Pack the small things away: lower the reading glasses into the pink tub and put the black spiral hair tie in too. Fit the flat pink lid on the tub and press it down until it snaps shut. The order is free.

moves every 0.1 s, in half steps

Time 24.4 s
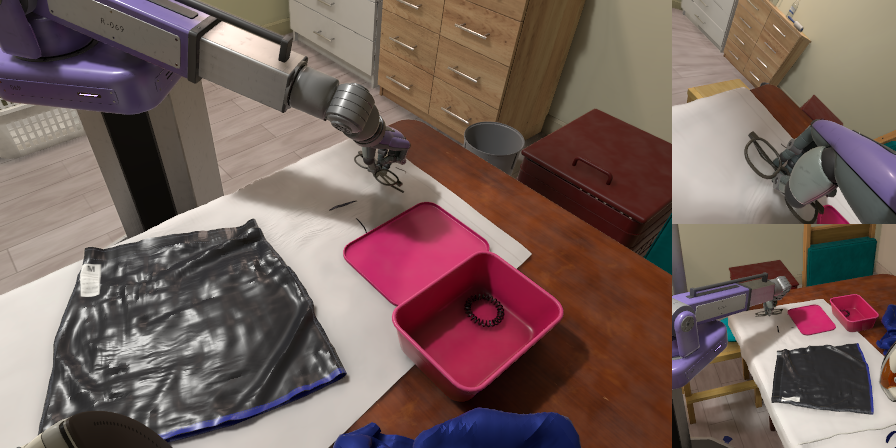C543 R520659460500600500570500572000t516540620i523557622m507553623r491529572l484531562e480603446

R517450435500536496500r500499496l500500496
R522458417500546494500r500499496
R527462405500550494500i499497499r500499496l500500498
R527464403498552494500r500500496l500500498
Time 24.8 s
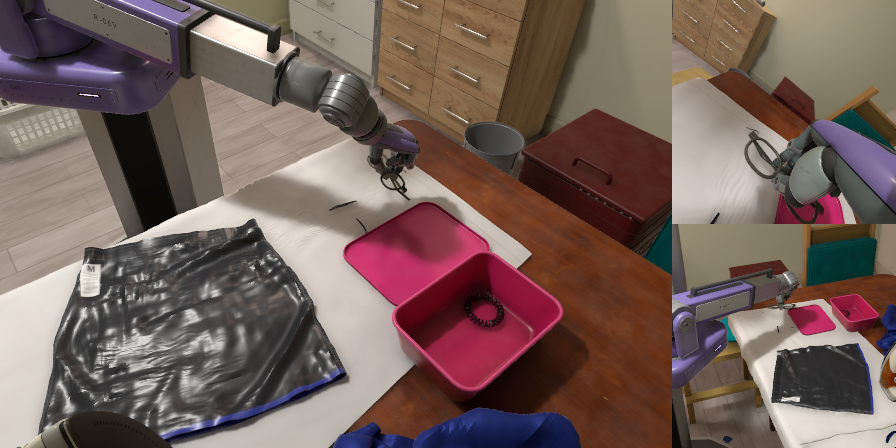C543 R525650445503600500588497548000t516540621i523557622m506553623r492528568l483531558e477596438

R527464401498552494500
R527466403498552494500
R527470401498552494500t499508498r500501497
R527474401498552494500
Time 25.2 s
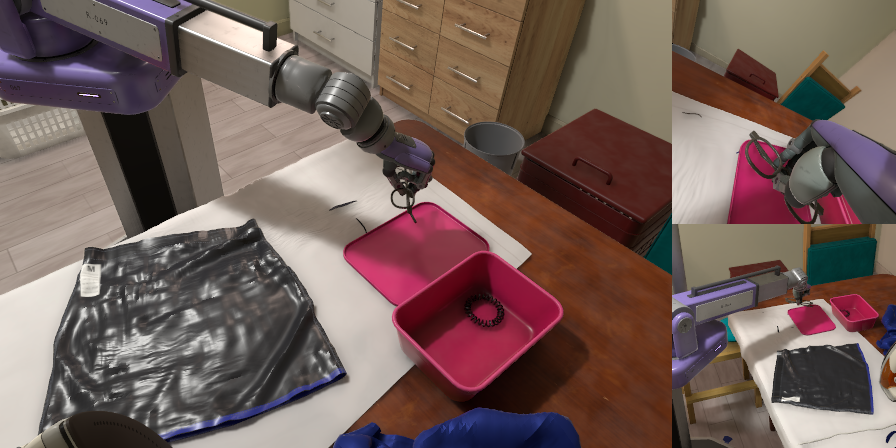C543 R531644424506600498599494513000t516540621i523557622m506553623r492528565l483531556e478592429

R527480399498550494500
R529486399498550494500
R529492399498548494500
R529496397498548496500
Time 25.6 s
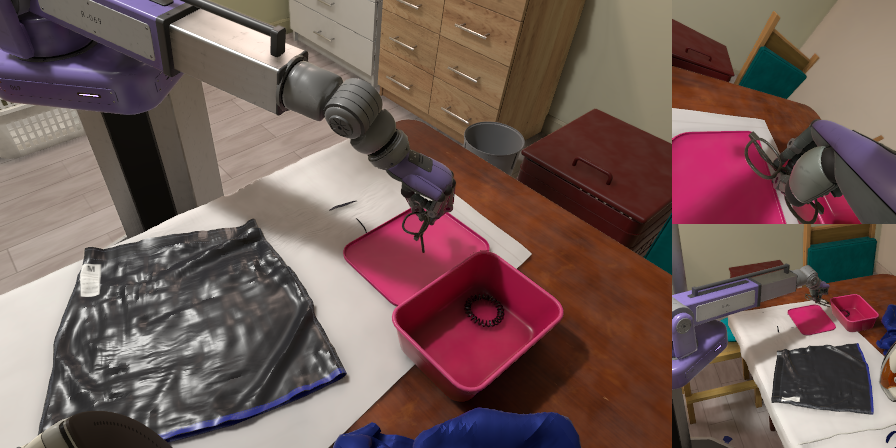C543 R537641403509600496597490478000t515540621i523557622m506553623r492529564l483531556e482590420

R529500395498548496500
R529502395496548494500
R529502397496548494500
R529502397498546496500
